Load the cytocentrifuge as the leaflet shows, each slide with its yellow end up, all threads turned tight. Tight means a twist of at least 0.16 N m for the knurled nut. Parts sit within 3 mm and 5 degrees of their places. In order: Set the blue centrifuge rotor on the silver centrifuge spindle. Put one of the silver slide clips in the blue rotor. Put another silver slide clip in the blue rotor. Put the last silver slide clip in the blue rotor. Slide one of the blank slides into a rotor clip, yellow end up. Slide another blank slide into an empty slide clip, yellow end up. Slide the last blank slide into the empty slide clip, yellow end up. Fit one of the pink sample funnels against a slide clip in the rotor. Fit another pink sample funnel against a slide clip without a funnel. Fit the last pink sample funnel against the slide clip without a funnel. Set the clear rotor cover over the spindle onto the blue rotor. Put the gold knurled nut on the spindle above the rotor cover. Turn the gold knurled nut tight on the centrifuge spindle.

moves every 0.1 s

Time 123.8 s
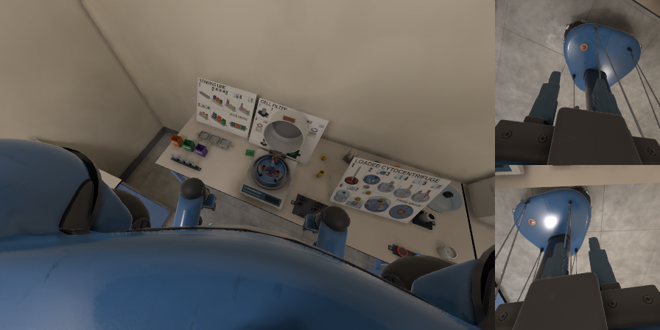C562 R565687273500600500596500473030e544643197 L456687297500600500599500484044e443643220

hold
hold
B500499500
R500499500500499500500 B500495500
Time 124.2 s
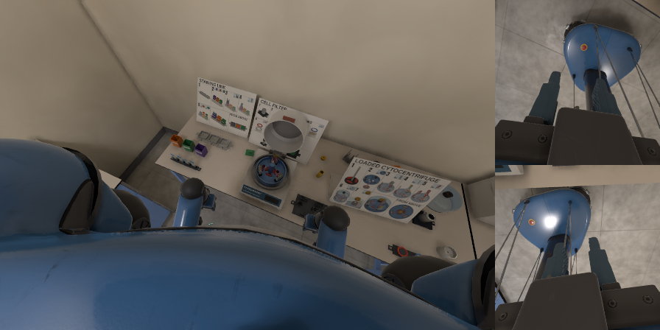C562 R565687273500600500596500473030e544643197 L456687297500600500599500484044e443643220

B501490500
B501484500
B501479501
B501474501
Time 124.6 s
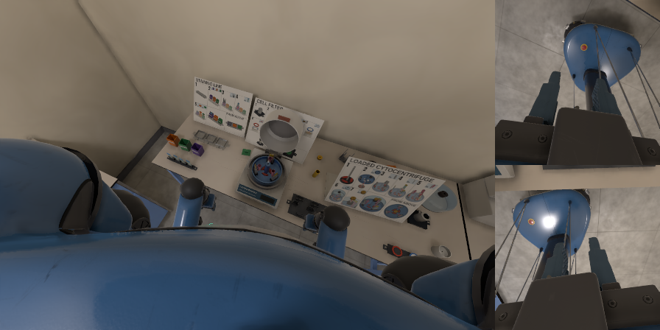C562 R565687273500600500597500474030e543643197 L456687297500600500599500484044e442643220

B502469501
B502464501
B503460501
B503456501
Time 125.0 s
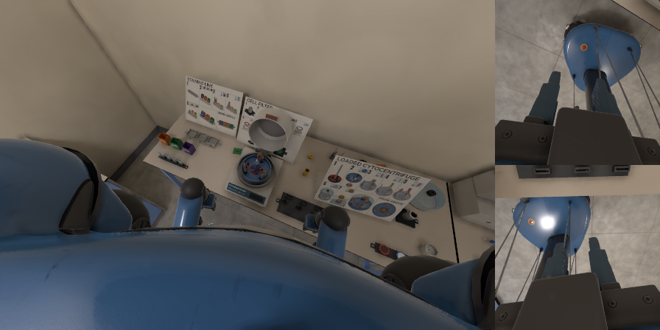C562 R565687273500600500597500474030e542643198 L456687297500600500599500484044e441643220

B503452501
B503449501
B503447501
B503445501
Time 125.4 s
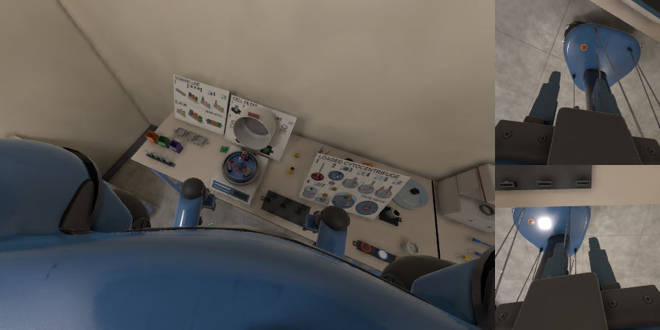C562 R565687273500600500597500474030e541643198 L456687297500600500599500484044e440643220

B503444501
B503443501
R500500500 B504442502
B504442502
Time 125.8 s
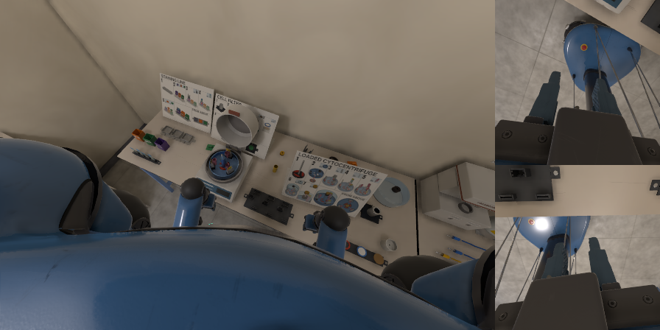C562 R565687273500600500597500474030e541643198 L456687297500600500599500484044e440643221

B503443501
B503445501
B503447501
B503449501
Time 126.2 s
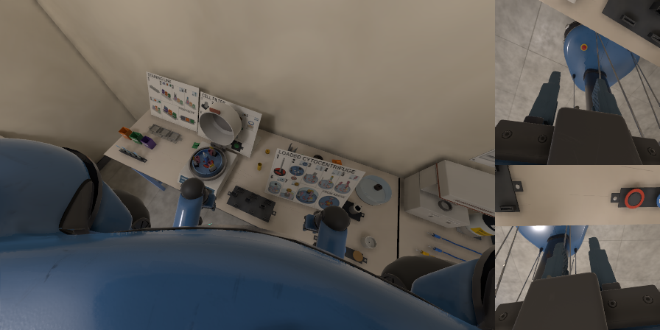C562 R565687273500600500597500474030e541643198 L456687297500600500599500484044e439643221

B503451501
B503454501
B503458501
B502462501
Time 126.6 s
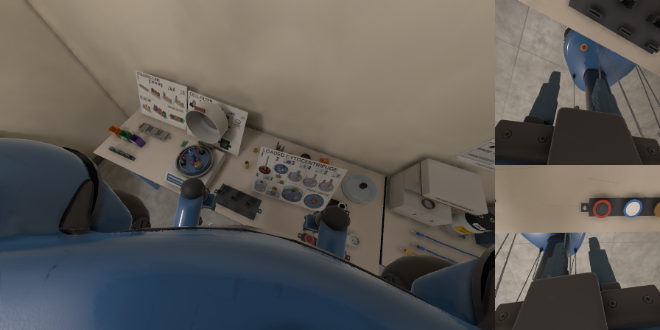C562 R564687273500600500597500474030e541643198 L455687297500600500599500484044e440643220

B502467501
B502472501
B501477501
B501481500
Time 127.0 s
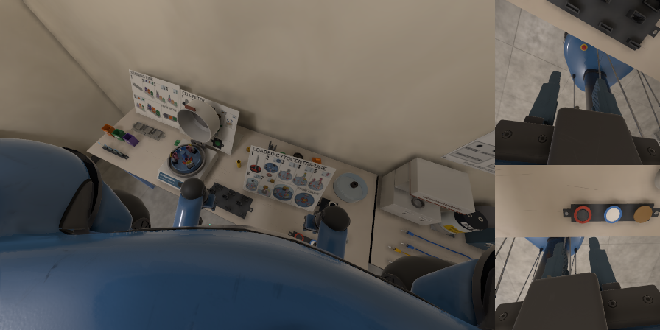C562 R565687273500600500597500474030e542643198 L456687297500600500599500484044e441643220

B501487500
B500493500
hold
hold
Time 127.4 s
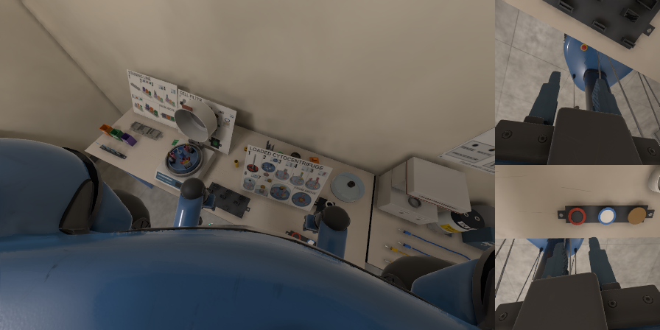C562 R565687273500600500597500474030e543643197 L455687297500600500599500484044e442643220

hold
hold
hold
hold
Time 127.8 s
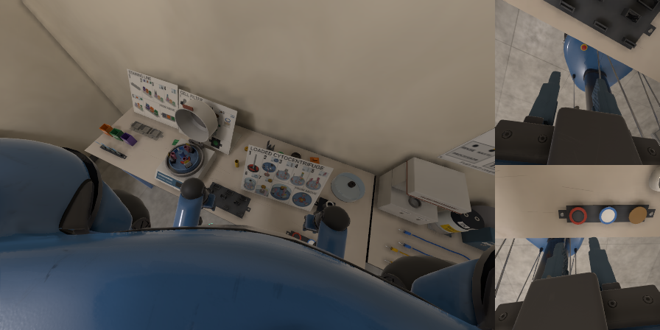C562 R565687273500600500597500474030e544643197 L456687297500600500599500484044e443643220

R508502506501501500503
R517504513501502500508
R528507523502503499500
R538510532503505499510
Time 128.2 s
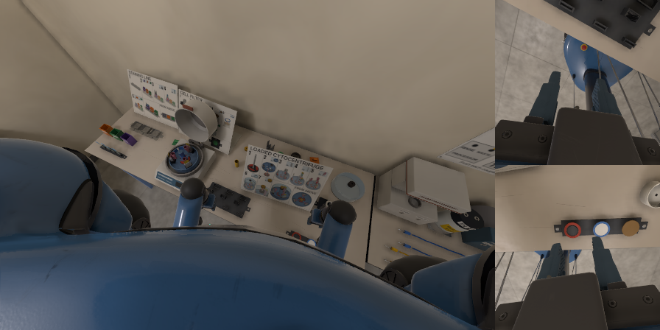C562 R575689281501600502595500470044e542646206 L456687297500600500599500484044e443643220

R544511536503506499500
R546511537503506499507
R546511536503505498500
R546511536503505498506
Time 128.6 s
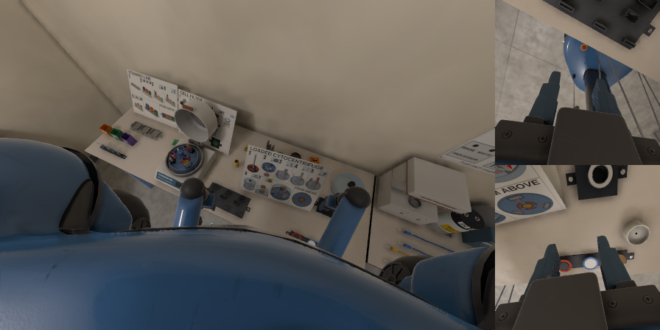C562 R595695296502600507593501462056e548651225 L456687297500600500599500484044e442643220

R545511536503506498500
R545510536503506498506
R545510537503505498500
R545511537503505498506
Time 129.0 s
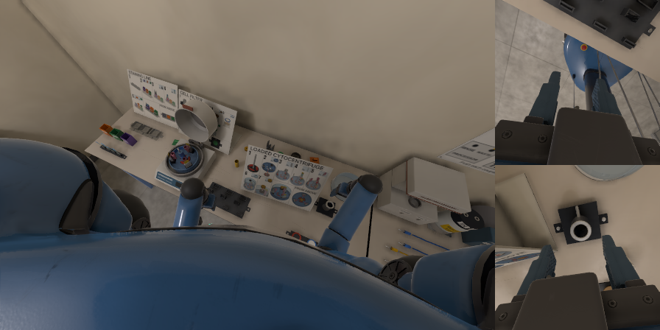C562 R615700312505599510589501454068e561652243 L456687297500600500599500484044e443643220

R545511537504506498500
R545511536504506498506
R545511536503506497500
R543511536503505497503
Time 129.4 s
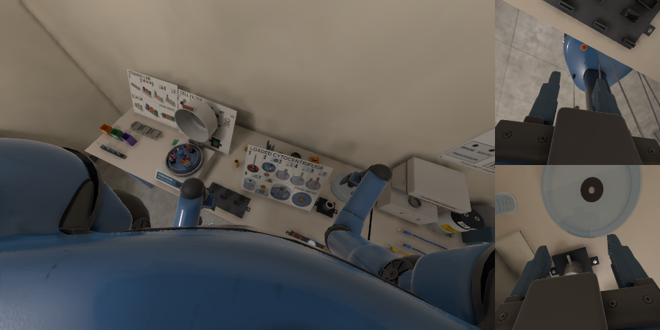C562 R636705328509599514585500447078e575647258 L456687297500600500599500484044e443643220

R537512531503505498500
R529513523502504498500
R515511513
R504508505
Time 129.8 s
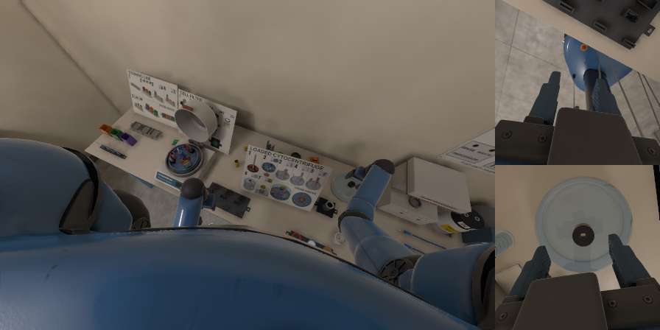C562 R646710336511598516582500443078e586640269 L456687297500600500599500484044e442643220

R499505501501500500500
hold
hold
hold
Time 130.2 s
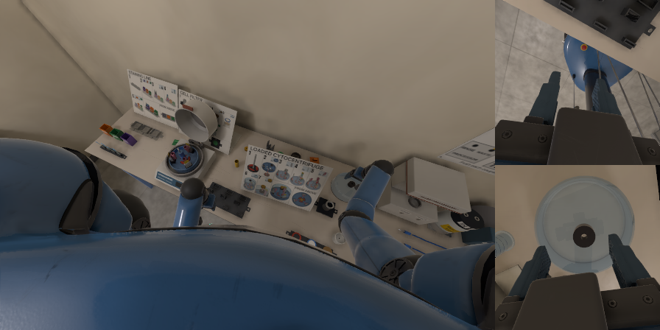C562 R646711336511598516582500443078e586640269 L456687297500600500599500484044e443643220

hold
hold
R500500501
hold
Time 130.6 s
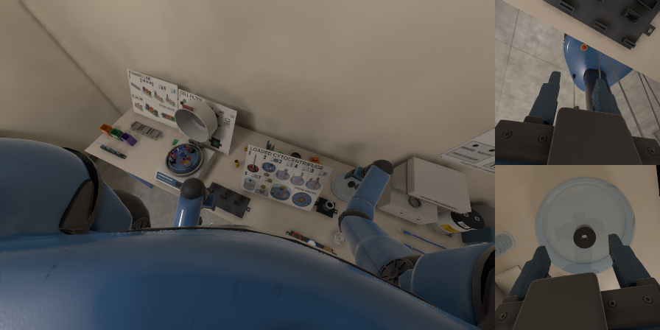C562 R646711336511598516582500443078e586640269 L456687297500600500599500484044e443643220

hold
hold
R501507499500500500490
R503515499500500499476
R505519499
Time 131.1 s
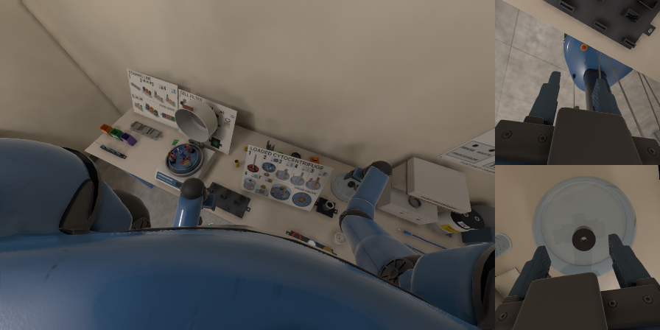C562 R647714336511598516582500443078e587639270 L456687297500600500599500484044e443643220

R505521499500500500471
R504517499
R503510499
hold
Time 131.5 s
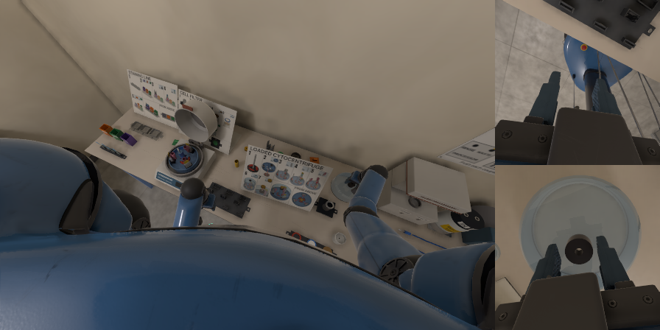C562 R649722336511598516582500443049e590637272 L456687297500600500599500484044e442643220

R500500500
R500500499500501500460
R500500499500501500460
R500500500500500500465
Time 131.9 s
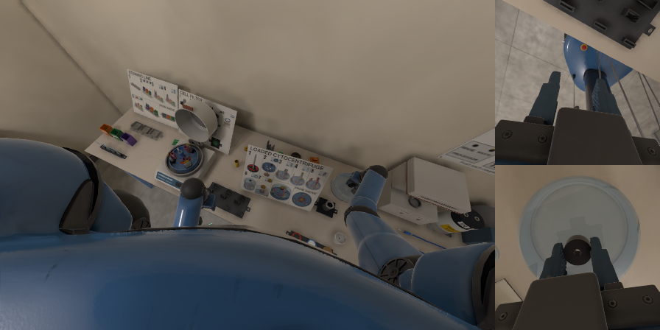C562 R649722336512598516582500442034e590636272 L456687297500600500599500484044e443643220

hold
R500499500
R500493500
R500485500
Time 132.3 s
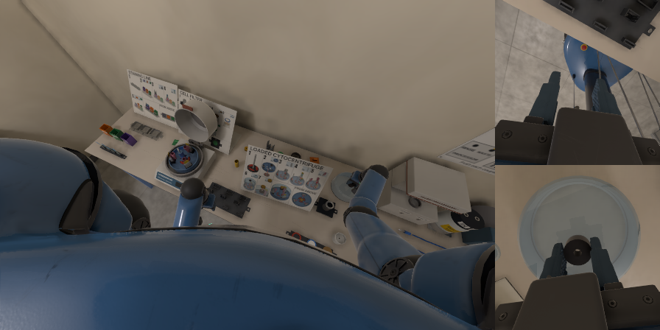C562 R649720336511598516582500443034e589637272 L456687297500600500599500484044e442643220

R500473500
R500464500
R499460499
R498461498
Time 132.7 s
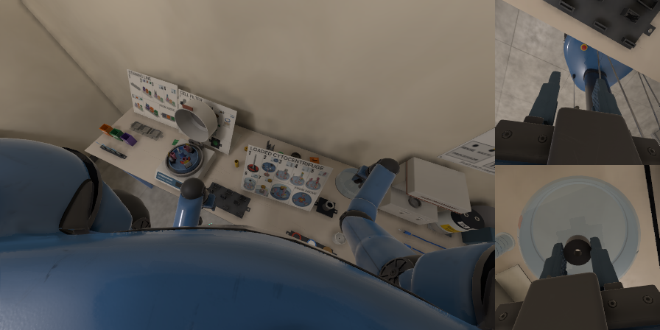C562 R649705335512598516582500443034e587639269 L456687297500600500599500484044e443643220

R495465492500499500500
R491469483500498500500
R484475471500496500500
R478480462500495500500
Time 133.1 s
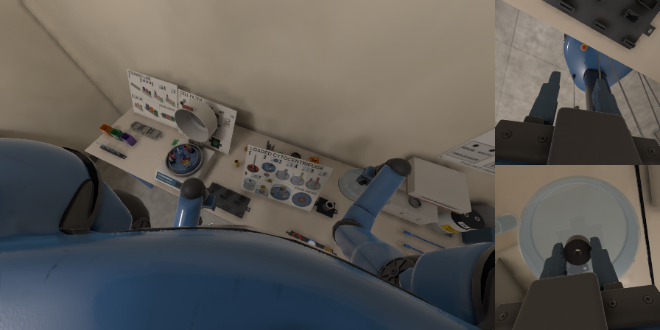C562 R643692326511598517584500446033e581644262 L456687297500600499599500484044e442643220

R475483457500494500500
R474483455499494500500
R474484456499494500500
R474486458500494500500
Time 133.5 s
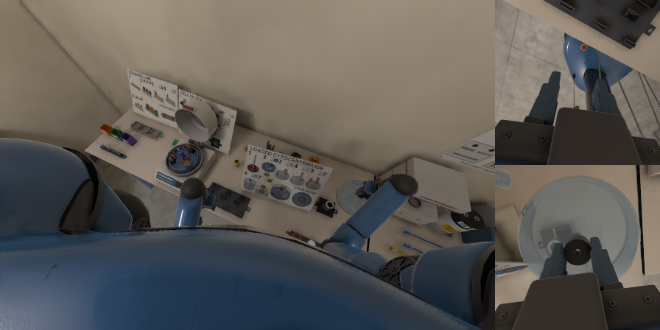C562 R632685307510598518589499454033e569650248 L456687297500600500599500484044e443643220

R471488462500494501500
R468490467499495501500
R462494474499495500500
R458498480500494500500
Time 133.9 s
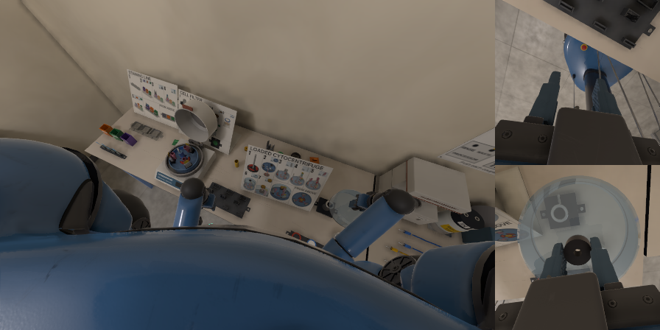C562 R616681294508598518592499461033e556652237 L456687297500600500599500484044e442643220

R453502488500494500500
R450505494500494500500
R448507497500494501500
R448508497500494501500
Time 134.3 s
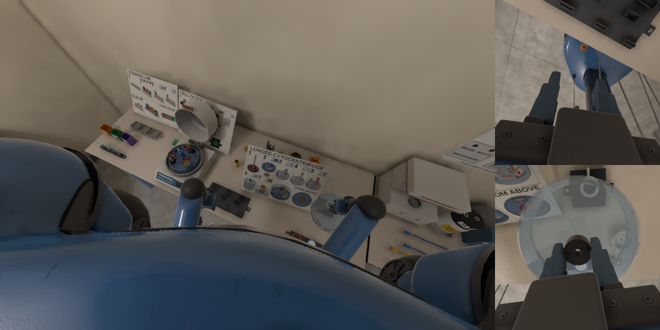C562 R594684291507598519595499470034e544651222 L456687297500600500599500484044e443643220

R448508498500494501500
R449508498501494501500
R459509499501495500500
R471512499500497500500
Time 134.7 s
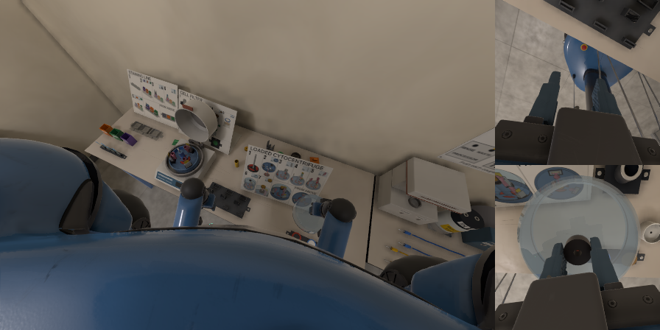C562 R574688291506598520597499478034e543647207 L456687297500600500599500484044e443643220

R485511500
R496508501
hold
hold
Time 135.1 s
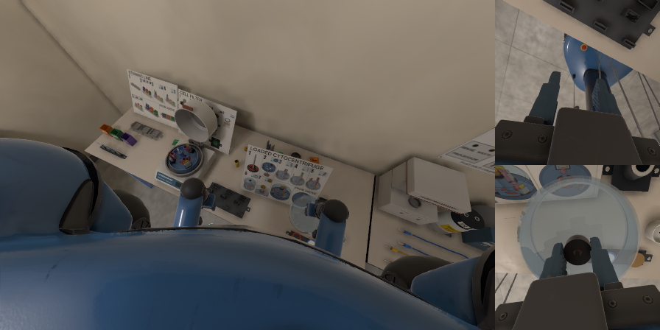C562 R572691291505598519598499478034e544646204 L456687297500600500599500484044e442643220

hold
R499499499
hold
B500502500
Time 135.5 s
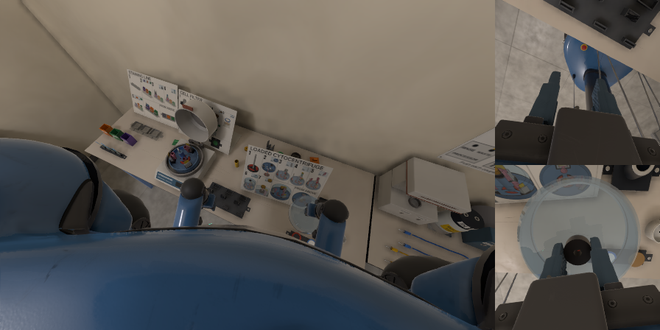C562 R571691291505598519598499478034e544646204 L456687297500600500599500484044e443643220

B500506500
B500512500
B500518499
B501524499
